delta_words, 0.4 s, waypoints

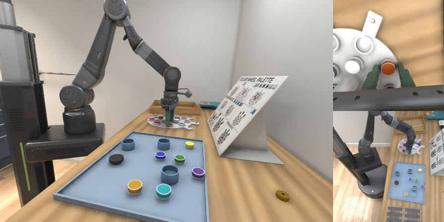R 25 218 714, 0 100 0, -36 0 -93, 39. Camera 249, 1 22 97, 100 -5 0

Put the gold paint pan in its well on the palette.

R left 7 up 28 near 41 tipaway 0
